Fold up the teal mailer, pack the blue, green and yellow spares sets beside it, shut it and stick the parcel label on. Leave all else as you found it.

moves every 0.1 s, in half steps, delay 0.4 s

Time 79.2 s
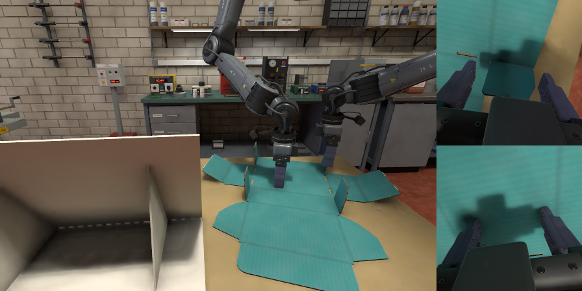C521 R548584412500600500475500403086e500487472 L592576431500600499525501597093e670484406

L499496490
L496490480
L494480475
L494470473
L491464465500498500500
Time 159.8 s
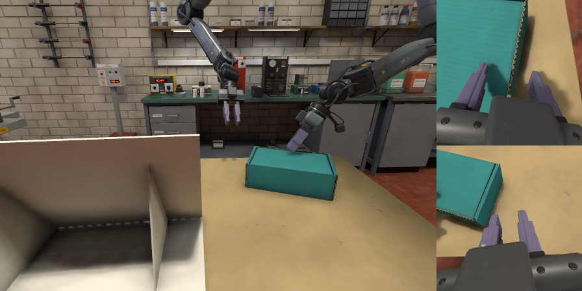C521 R512544443506568427401493486026e469446532 L560562428445583493527526593060e670479445

R499472498 L497382499
L499386498
L499404498
L497430499
L498464501
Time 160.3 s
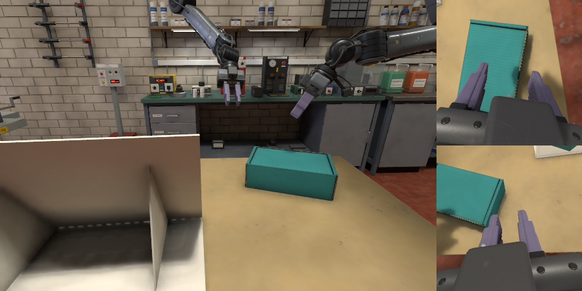C521 R512528443506568427401493486026e462435531 L560532428445583493527526593060e678476443

L498490501
hold
hold
hold
L500500500
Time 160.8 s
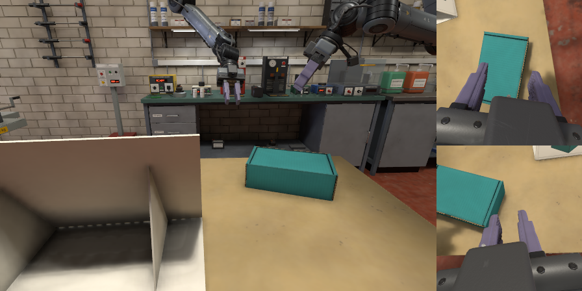C521 R512527443506568427401493486026e461434531 L560513428445583493527526593060e674477442

R500502500 L500502500
R500512500e499512498 L500510500e499510498
R500524500e497524499 L500524500e499524498
R500534500e499536498 L500536500e499536498
R500542500e502542499 L500544500e502540499
R500552500e505550503 L500554500e507540502
R500548500e504546501 L500548500e504540501
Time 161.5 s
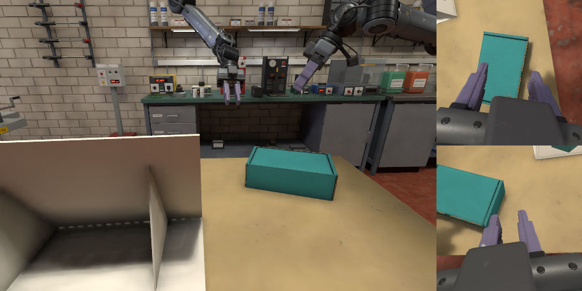C521 R512528443506568427401493486026e461436531 L560514428445583493527526593060e674478442

R500542500e500542500 L501540502e502540499
R499540498e499540498 L500538500e500540500
R500540500e500540500 L500540500e500540500
R500540500e500540500 L500542500e500540500
R500540500e500540500 L500542500e500540500
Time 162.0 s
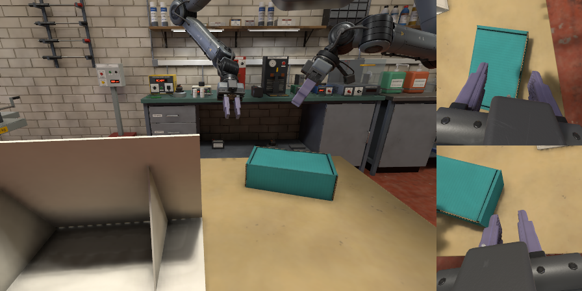C521 R512541443506568427401493486026e462447531 L560527428446584493528526593060e674488442

R500540500e500540500 L500540500e500540500
R500540500e500540500 L500538500e500540500
R500538500e500538500 L500538500e498540501
R500538500e500538500 L500538500e498540501
R500538500e497538499 L500538500e498540501
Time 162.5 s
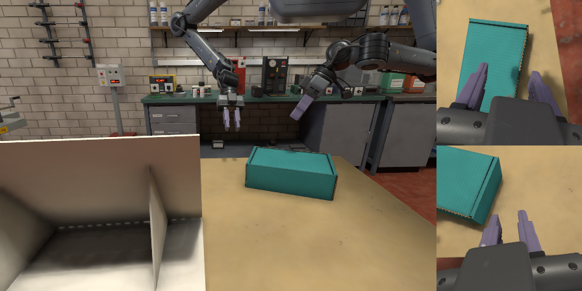C521 R512552443506568427401493486026e462459531 L560538428445584493528526593060e674499442

R500538500e497538499 L500538500e500540500
R500536500e498538501 L500536500e497540499
R500530500e496534499 L500530500e493542498
R500518500e496522499 L500518500e493532498
hold
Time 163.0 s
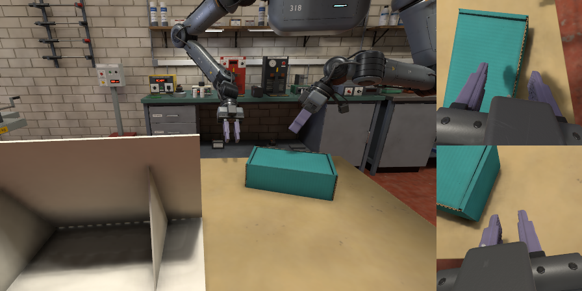C521 R512563443506568427401493486026e462470531 L560549428445584493527526593060e674510442

R500502500
L500502500
hold
hold
R500470500 L500482500
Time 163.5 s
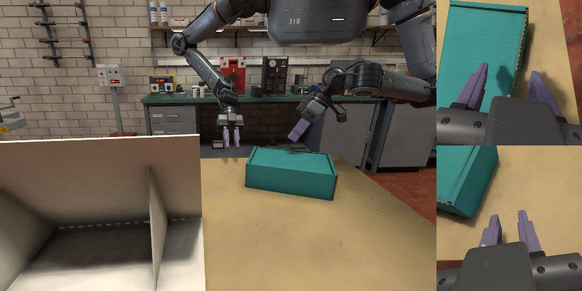C521 R512569443506568427401493486026e461477531 L560555428445583493527526593060e673519441

R496440499501500502508e461460475 L503464497
R467426496501494510500e432436435 L517454482e484496469
R436428489499490517500e418414404 L541456462e514474431
R407456483498486526500e431410398 L568472441e562444418
R387490481498484534500e451422410 L586492432499500498500e593436448
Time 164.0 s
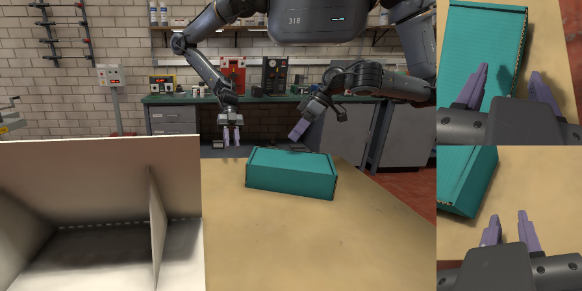C521 R513567443506568427401493486026e460475531 L560554428445584493527526593060e672519441

R379506481497482537500e468432424 L591498430e598438484
R373508483497482537500e478440436 L587498429
R371506482497482537500e485448450 L586498427
R375506480499482536500e493462463 L587498429
R375506482499482536500e498470473 L572498442
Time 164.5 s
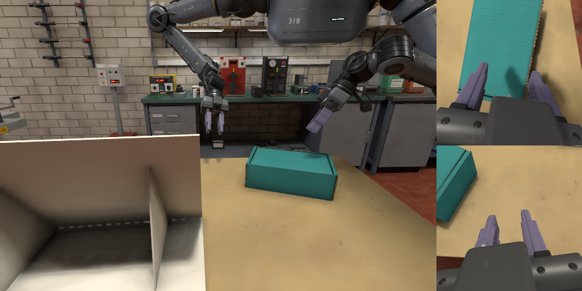C521 R493553440500568427406474476034e442453507 L574545417446584492527526593060e683510428

R373506483499482538500 L552500457
R373504481497482539500 L526500477
R375506482499482536500 L508500493
R375506482499482536500
R375506480499482536500
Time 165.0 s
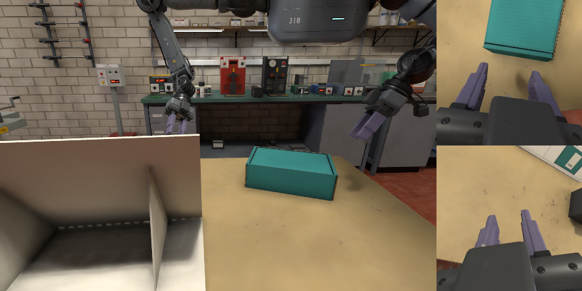C521 R459555434491565424426445462034e439440494 L597544399446584492527526593060e704493429

R377506482499482536500
R378506484499482536500
R377506482499482536500
R380506483498482534500
R400504487499486530500
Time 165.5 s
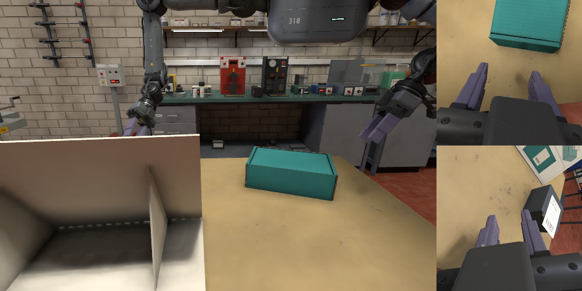C521 R424556429484558420458423452034e439442496 L600544396446583492527526593060e706490430

R426504492498490521500
R460502493499496511500
R489502497501500504500
hold
hold
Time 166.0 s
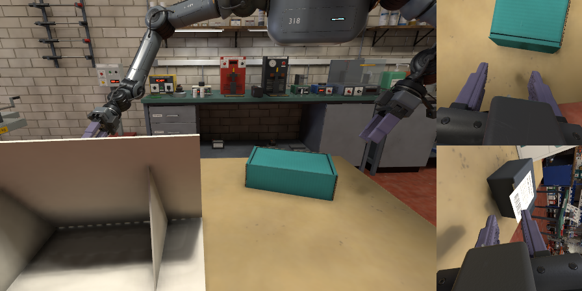C521 R392558424480550416493414450034e443460505 L600544396446584492527526593060e706491430

hold
hold
R498508488490500501497
R495518476479500500500
R493528464471500501500
R490528455467502502500
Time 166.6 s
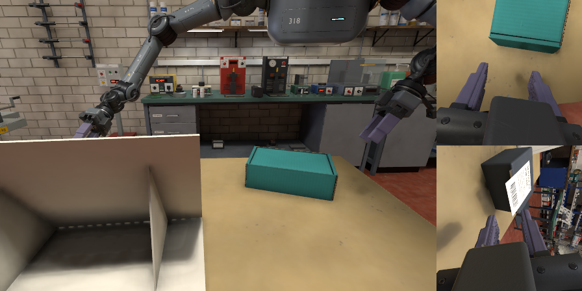C521 R387558423479549416498413450034e444465505 L600544396446584492527526593060e706491430

R493524452475502501500
R495514456488502502500
R489506459
R489504464498500501500
R495502476
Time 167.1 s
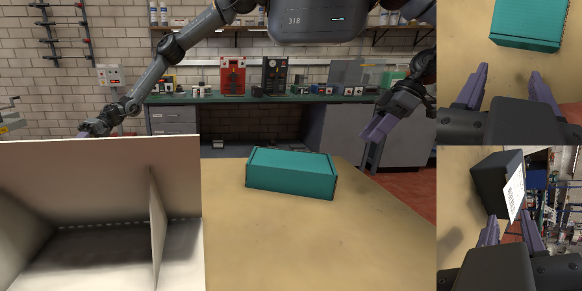C521 R385563416479531407499405468031e453487500 L600544396446584492527526593060e706491430

hold
hold
R497500503502500499469
hold
hold
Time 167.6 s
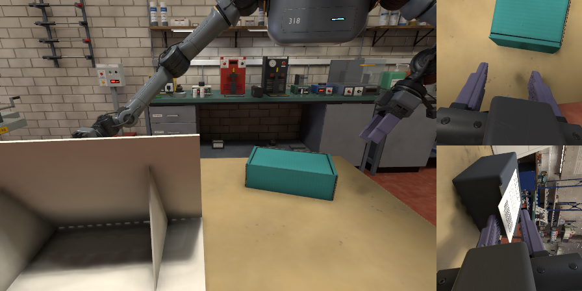C521 R383565405479525405499403475031e458495487 L600544396446584492527526593060e706491430

hold
hold
hold
hold
hold
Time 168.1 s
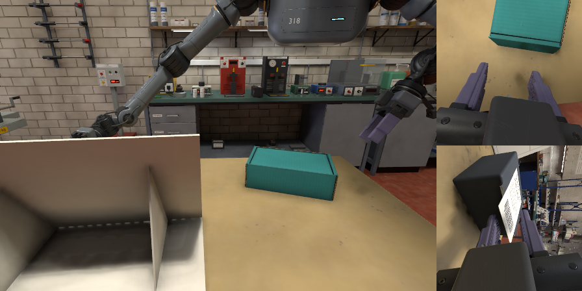C521 R383565405479526406499403474031e458495487 L600544396446584492527526593060e706491430

hold
hold
R499496504
R500484508
R501474510
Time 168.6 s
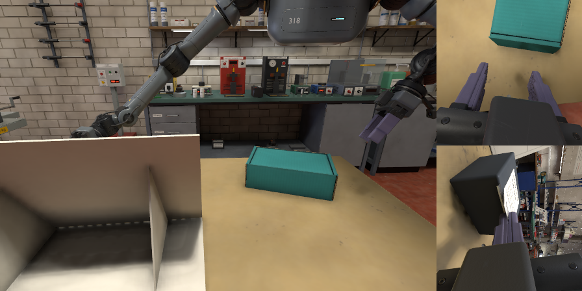C521 R383564405479525405499403475000e458495487 L600544396446584492527526593060e706491430

R500470513
R501460516500500500500
R507450523
R536450529501502502500
R573456526498504501500
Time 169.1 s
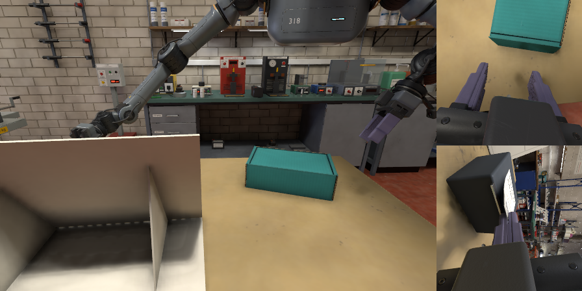C521 R383561406479526406499403474000e455491493 L600544396446584492527526593060e706491430

R601474515497504499500
R613492505498504501500
R616500502498504501500
R616502502498504501500
R616500502498504501500
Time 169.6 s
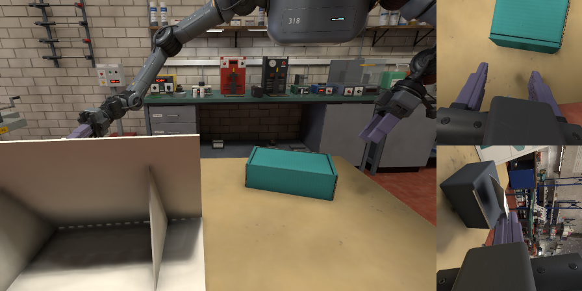C521 R391549413477526406499403474000e448473508 L600544396445583492527526593060e706491430

R614500502498504501500
R614500502498504501500
R614500502497504499500
R616500502497504499500
R613500500498504501500
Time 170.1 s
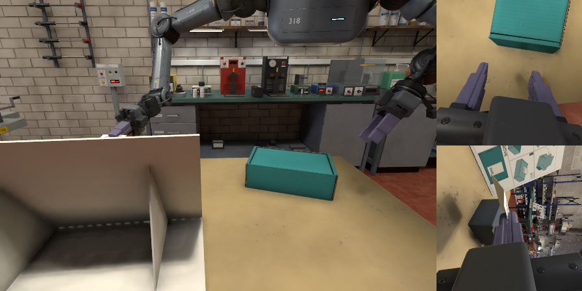C521 R423548414472525407498403475000e446464511 L600544396446584492527526593060e706491430

R613500500498506501500
R616502502498506501500
R616500502498504501500
R614500502498504501500e567570519
R612500503498504501500
